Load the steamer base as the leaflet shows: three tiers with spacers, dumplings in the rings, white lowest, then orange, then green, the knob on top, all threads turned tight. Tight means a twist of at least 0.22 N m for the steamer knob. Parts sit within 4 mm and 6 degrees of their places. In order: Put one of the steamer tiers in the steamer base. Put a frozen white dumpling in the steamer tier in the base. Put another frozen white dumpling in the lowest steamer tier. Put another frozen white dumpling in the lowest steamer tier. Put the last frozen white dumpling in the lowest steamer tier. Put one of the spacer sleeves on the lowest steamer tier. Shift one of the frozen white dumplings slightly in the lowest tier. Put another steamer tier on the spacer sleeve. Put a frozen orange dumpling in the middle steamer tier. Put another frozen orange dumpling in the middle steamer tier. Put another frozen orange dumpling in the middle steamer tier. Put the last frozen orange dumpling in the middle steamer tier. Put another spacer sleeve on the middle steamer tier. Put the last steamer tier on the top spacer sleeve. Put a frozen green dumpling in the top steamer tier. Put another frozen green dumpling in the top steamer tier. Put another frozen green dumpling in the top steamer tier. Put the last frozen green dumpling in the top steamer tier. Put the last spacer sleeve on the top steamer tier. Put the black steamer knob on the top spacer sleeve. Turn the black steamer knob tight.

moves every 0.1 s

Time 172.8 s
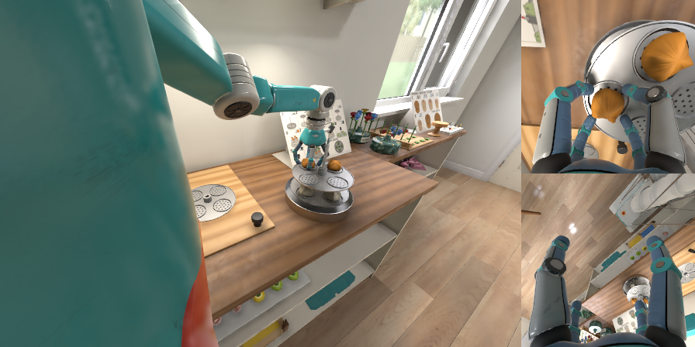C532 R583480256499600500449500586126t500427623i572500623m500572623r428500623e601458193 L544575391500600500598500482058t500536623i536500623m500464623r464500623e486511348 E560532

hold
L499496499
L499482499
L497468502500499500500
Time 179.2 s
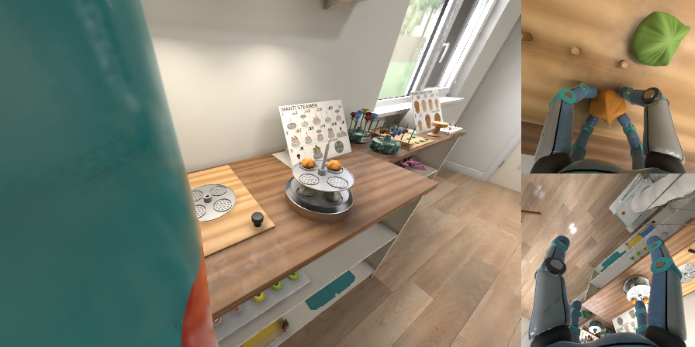C532 R583480256500600500449500586126t500427623i572500623m500572623r428500623e601459193 L421601317500600500501500600044t500529623i529500623m500471623r471500623e391518259 E560532

L500483500r504500499
L502468501501501500500i497500499
L513464507500505500500
L526467515500510500500
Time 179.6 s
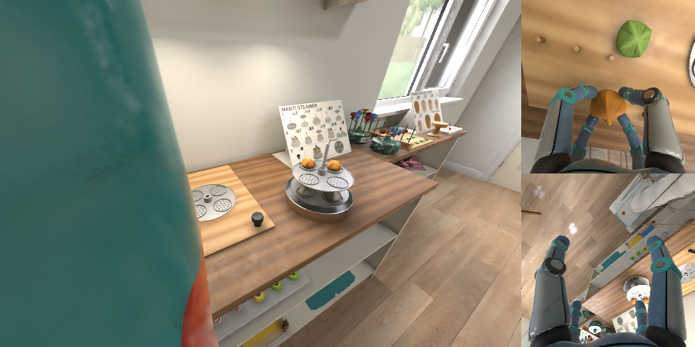C532 R583480256500600500449500586126t500427623i572500623m500572623r428500623e601459194 L425589320500600500506500600044t500529623i529500623m500471623r471500623e388514260 E560532

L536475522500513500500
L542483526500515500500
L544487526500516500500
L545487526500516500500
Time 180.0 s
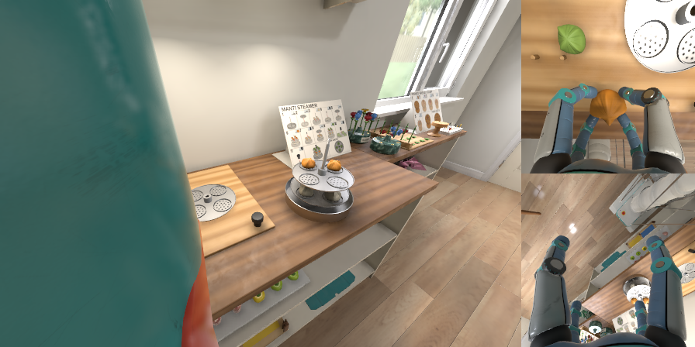C532 R583480256500600500449500586126t500427623i572500623m500572623r428500623e601459193 L443582331500600501529500596044t500529623i529500623m500471623r471500623e389521278 E560532

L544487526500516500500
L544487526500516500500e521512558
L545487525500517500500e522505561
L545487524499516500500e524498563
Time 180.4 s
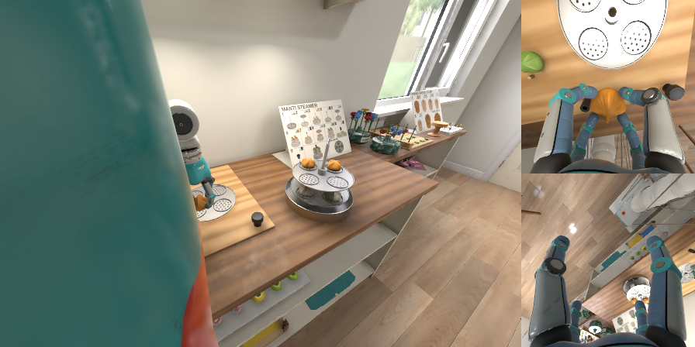C532 R583480256500600500449500586126t500427623i572500623m500572623r428500623e601458193 L462576342500600501552500586042t500528623i528500622m500472623r473500623e398526304 E560532

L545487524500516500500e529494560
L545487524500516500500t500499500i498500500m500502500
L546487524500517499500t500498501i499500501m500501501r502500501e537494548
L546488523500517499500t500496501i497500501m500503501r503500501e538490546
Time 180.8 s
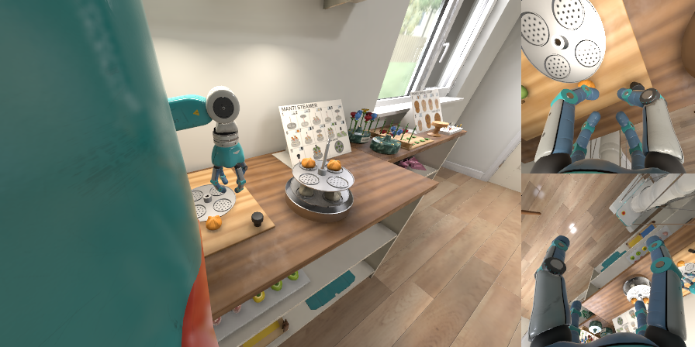C532 R583480256500600500449500586126t500427623i572500623m500572623r428500623e601458193 L482571353500600501571500570038t500526623i526500623m500475623r475500623e412524328 E560532

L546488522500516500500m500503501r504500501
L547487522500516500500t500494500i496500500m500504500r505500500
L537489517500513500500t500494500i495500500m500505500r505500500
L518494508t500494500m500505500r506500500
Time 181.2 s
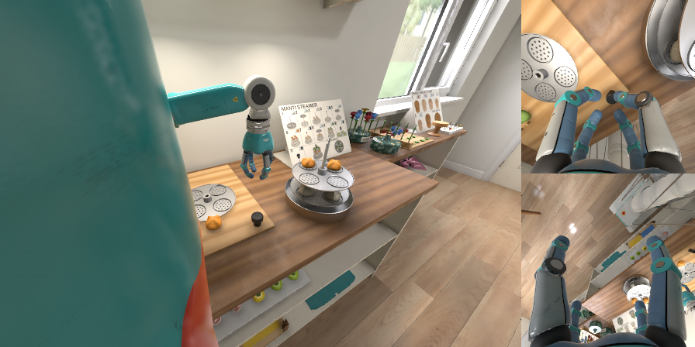C532 R583480256500600500449500586126t500427623i572500623m500572623r428500623e601458193 L500567361499600500584500554027t500519624i522500623m500479623r480500623e429521342 E560532

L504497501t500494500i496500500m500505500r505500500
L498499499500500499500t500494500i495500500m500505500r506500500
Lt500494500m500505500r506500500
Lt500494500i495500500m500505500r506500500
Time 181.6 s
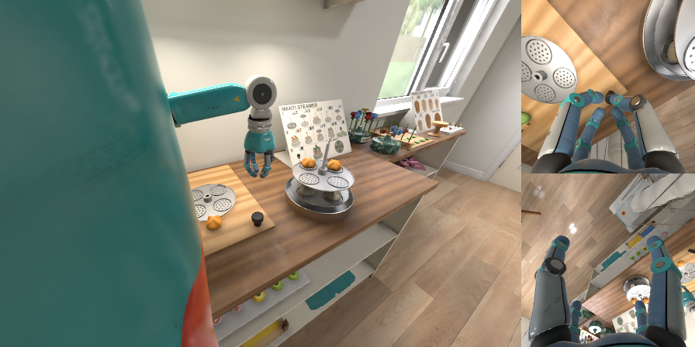C532 R583480256500600500449500586126t500427623i572500623m500572623r428500623e601458193 L500567361500600500584500554014t500512624i517500623m500484623r486500624e430521342 E560532

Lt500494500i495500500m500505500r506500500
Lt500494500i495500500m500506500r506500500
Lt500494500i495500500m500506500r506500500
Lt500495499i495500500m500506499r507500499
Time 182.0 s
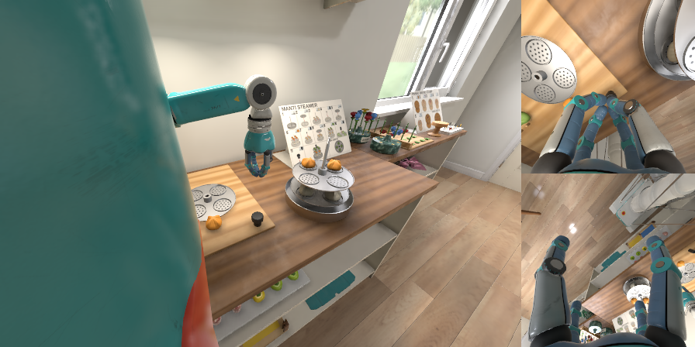C532 R583480256500600500449500586126t500427623i572500623m500572623r428500623e601458193 L500567361500600500584500554002t500506624i512500623m500490624r491500625e430521342 E560532

L497500498500502500500t500507499i502500500m500496499r495500499
L491502495500507500500t500516499i511500499m500487499r486500498
L484505491500512500500t500525501i520500500m500478500r478500499
L478507489500516500500t500522500i525500500m500474501r473500500
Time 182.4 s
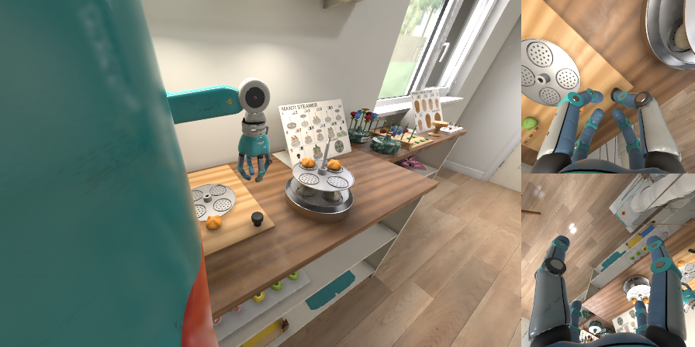C532 R583480256499600500449500586126t500427623i572500623m500572623r428500623e601458193 L495569358500600500590500543033t500524624i523500623m500478623r478500623e426520341 E560532

L475509488500518500500t500519499
L475509487500519500500m500488500
L475509486500519500500
L475509486499519500500t500502500
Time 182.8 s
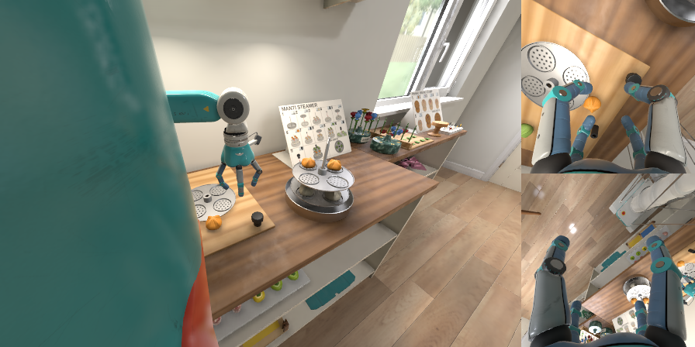C532 R583480256499600500449500586126t500427623i572500623m500572623r428500623e601458193 L485573353500600501599500516062t500538623i538500623m500462623r462500623e415515339 E560532

L476510487499519500500e479491491
L477512488500519500500
L478513488500518500500
L478514488500518500500
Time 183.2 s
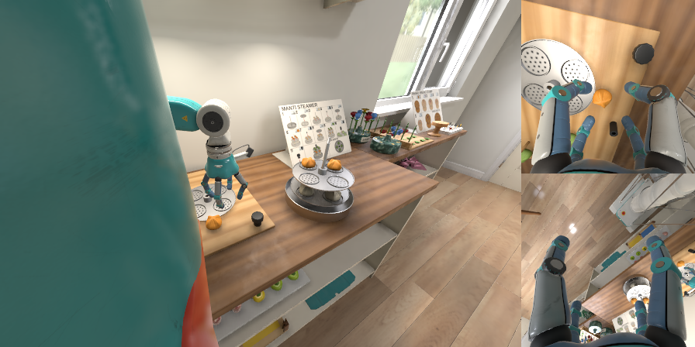C532 R583480256500600500449500586126t500427623i572500623m500572623r428500623e601458194 L475579347500600500599500487063t500539623i538500623m500462623r461500623e406510335 E560532

L479516489500519500500
L481516490500518500500
L483514491500516500500
L487511493500512500500
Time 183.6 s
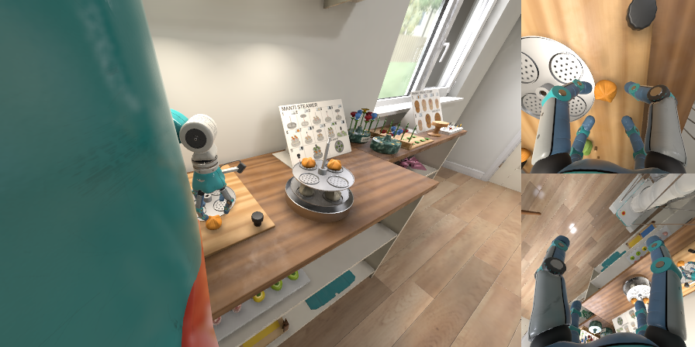C532 R583480256500600500449500586126t500427623i572500623m500572623r428500623e601458194 L467586343500600500593500462063t500539623i538500623m500462623r461500623e401506332 E560532

L491508495500508500500
L495504498500504500500
L498500499
hold
hold
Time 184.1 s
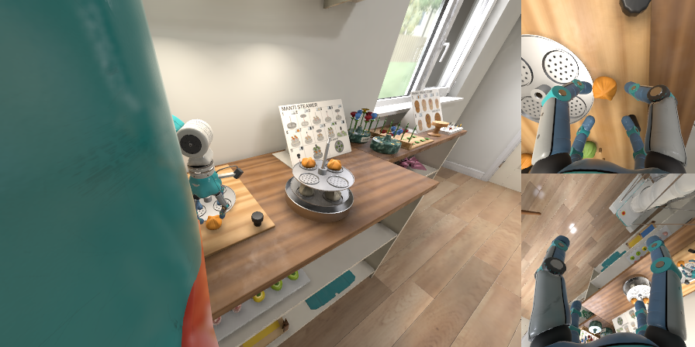C532 R583480256500600500449500586126t500427623i572500623m500572623r428500623e601458194 L465588342500600500591500457063t500539623i538500623m500462623r461500623e400505332 E560532

hold
R499498500 L500498500
R499492500e500493500 L500493500e503488506
R499484499e500485500 L500484500e505474511
R500478499e500480500 L499478500e505467512
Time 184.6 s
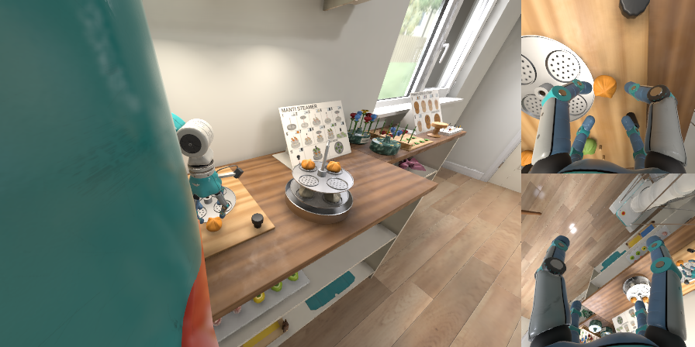C532 R583480256500600500449500586126t500427623i572500623m500572623r428500623e601458194 L466587342500600500591500458063t500539623i538500623m500462623r461500623e401503334 E560532

R500477499e500480500 L499477499e505467511
R499480500e500481500 L499480499e505471509
R499486500e500486500 L499487500e505478507
L500495500e505490505
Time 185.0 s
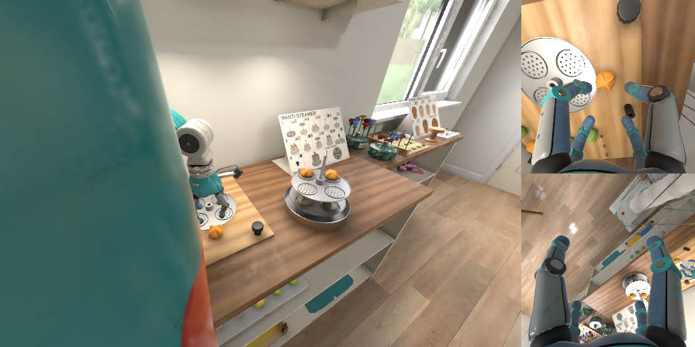C532 R583480256500600500449500586126t500427623i572500623m500572623r428500623e601458194 L465588342500600500591500458063t500539623i538500623m500462623r461500623e403498338 E560532

hold
hold
L499498500
hold
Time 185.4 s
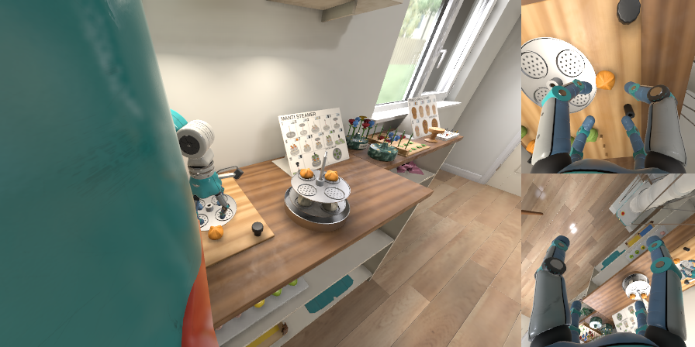C532 R583480256500600500449500586126t500427623i572500623m500572623r428500623e601458193 L466588342500600500591500458063t500539623i538500623m500462623r461500623e403498339 E560532

L499502500501500501500
L500510501504500502500
L500516501507500503500
L499519501509500503500
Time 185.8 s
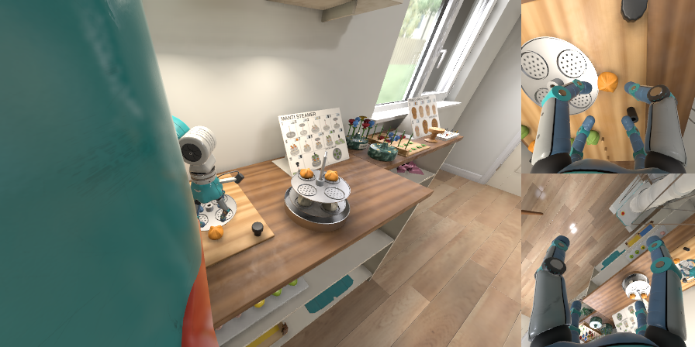C532 R583480256500600500449500586126t500427623i572500623m500572623r428500623e601458193 L465592343497600506591505458063t500539623i538500623m500462623r461500623e404502337 E560532

L500517501508500502500
L500513500506500502500
L500508500504500501500
L499504501503499501500
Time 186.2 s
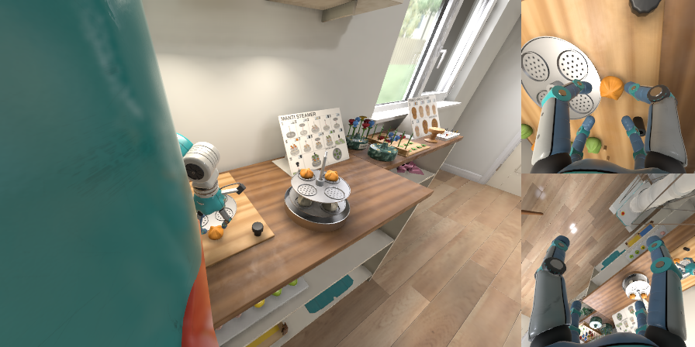C532 R583480256500600500449500586126t500427623i572500623m500572623r428500623e601458193 L465598344494599515590511459063t500539623i538500623m500462623r461500623e405510335 E560532

hold
hold
hold
hold
L500509500500501500500
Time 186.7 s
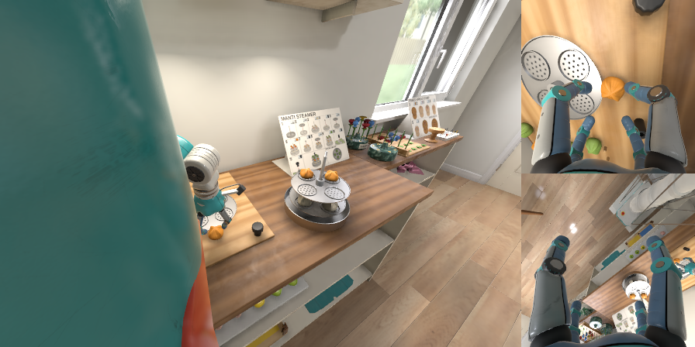C532 R583480256500600500449500586126t500427623i572500623m500572623r428500623e601458193 L465599344494598516590513459063t500539623i538500623m500462623r461500623e406510334 E560532

L501519500
L501522500
L500520500
L500518499
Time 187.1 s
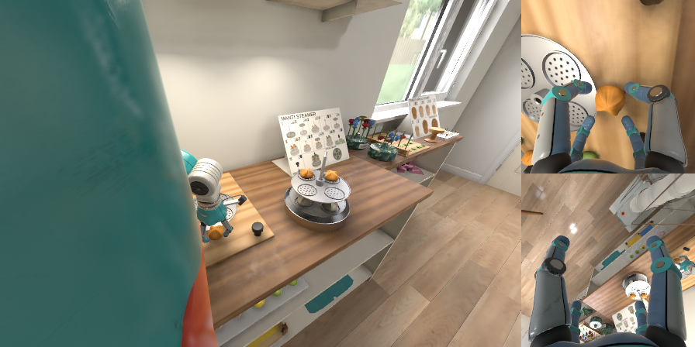C532 R583480256500600500449500586126t500427623i572500623m500572623r428500623e601458193 L465609344493598516590513459063t500539623i538500623m500462623r461500623e408516332 E560532

L500514500
L500507500
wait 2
Lt500495500i495500500m500505500r505500500
hold
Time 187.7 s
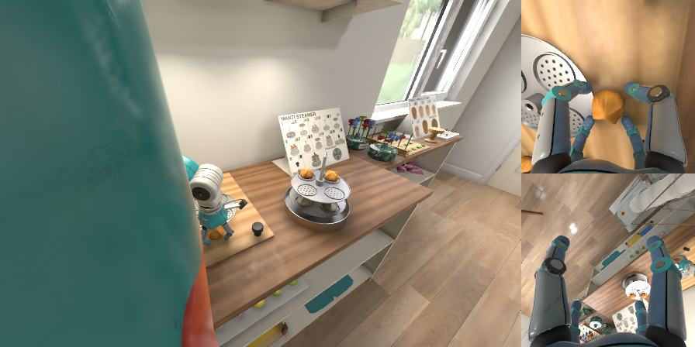C532 R583480256500600500449500586126t500427623i572500623m500572623r428500623e601458194 L466612344494599516590512459062t500538623i538500623m500462623r462500623e409518331 E560532

Li495500500m500505500
L499500500t500495500i495500500m500505500r505500500
Lt500495500i495500500m500505500r505500500
Lt500495500i495500500m500505500r505500500
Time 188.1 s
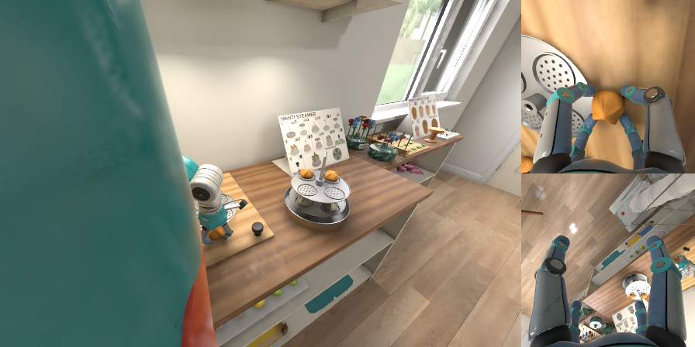C532 R583480256500600500449500586126t500427623i572500623m500572623r428500623e601458194 L466612344494599516590512459049t500531623i531500623m500468623r467500623e409518331 E560532

Lt500495500i495500500m500505500r505500500
Lt500495500i495500500m500503500r505500500
Lt500499499i498500499r502500499
Lt500498499i496500499m500505498r503500499
L499492500
